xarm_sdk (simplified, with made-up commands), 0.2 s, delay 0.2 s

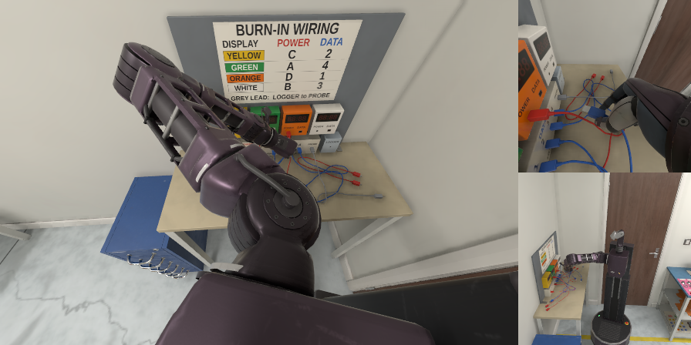R 53 -551 153, -14 -52 -84, -97 26 0, 5, tips 10 26 105, 13 49 106, 6 38 53, -9 35 47, -18 35 43. Base. Head -78 52. Camera 66 -76 609, 13 -60 -79, -98 -21 0
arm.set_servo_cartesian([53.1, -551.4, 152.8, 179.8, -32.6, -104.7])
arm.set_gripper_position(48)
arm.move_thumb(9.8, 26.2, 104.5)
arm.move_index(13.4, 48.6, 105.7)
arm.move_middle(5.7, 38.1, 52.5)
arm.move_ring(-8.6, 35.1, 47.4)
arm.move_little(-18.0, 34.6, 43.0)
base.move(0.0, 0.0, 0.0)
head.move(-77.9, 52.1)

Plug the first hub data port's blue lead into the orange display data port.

arm.set_servo_cartesian([31.4, -584.2, 159.9, 180.0, -32.7, -86.4])
arm.set_gripper_position(0)
arm.move_thumb(14.6, 49.3, 95.9)
arm.move_index(17.7, 25.7, 94.8)
arm.move_middle(5.6, 37.5, 52.8)
arm.move_ring(-8.8, 35.3, 47.2)
arm.move_little(-17.7, 34.6, 42.9)
base.move(0.1, -0.1, 0.0)
